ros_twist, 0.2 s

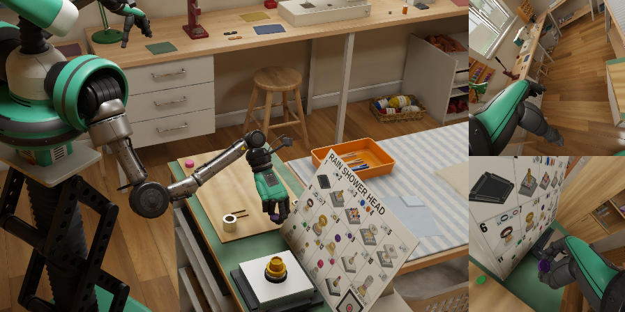R 262 -615 121, -1 1 -100, -39 -92 0, 24, tips 15 27 124, 24 65 126, 6 67 125, -10 41 58, -21 41 53. L 453 88 404, 0 0 -100, -100 0 0, 96, tips 15 12 123, 21 -106 124, 4 -106 125, -13 -107 122, -28 -104 102. Base. Camera -844 -1313 1189, 66 50 -56, 61 -80 0

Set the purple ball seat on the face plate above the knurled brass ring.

right_twist: {linear: {x: -0.184, y: -0.132, z: 0.058}, angular: {x: 0.02, y: -0.03, z: 0.02}}
right_gripper: {position: 0.010}
right_thumb: {thumb_x: 0.000, thumb_y: 0.000, thumb_z: 0.000}
right_index: {index_x: 0.000, index_y: 0.000, index_z: 0.000}
right_middle: {middle_x: 0.000, middle_y: 0.000, middle_z: 0.000}
right_ring: {ring_x: 0.000, ring_y: 0.000, ring_z: 0.000}
right_little: {little_x: -0.002, little_y: 0.005, little_z: -0.004}
left_twist: {linear: {x: 0.000, y: 0.000, z: 0.000}, angular: {x: 0.00, y: 0.00, z: 0.00}}
left_gripper: {position: 0.096}
left_thumb: {thumb_x: 0.000, thumb_y: 0.000, thumb_z: 0.000}
left_index: {index_x: 0.000, index_y: 0.000, index_z: 0.000}
left_middle: {middle_x: 0.000, middle_y: 0.000, middle_z: 0.000}
left_ring: {ring_x: 0.000, ring_y: 0.000, ring_z: 0.000}
left_little: {little_x: 0.000, little_y: 0.000, little_z: 0.000}
cmd_vel: {linear: {x: 0.000, y: 0.000}, angular: {z: 0.00}}
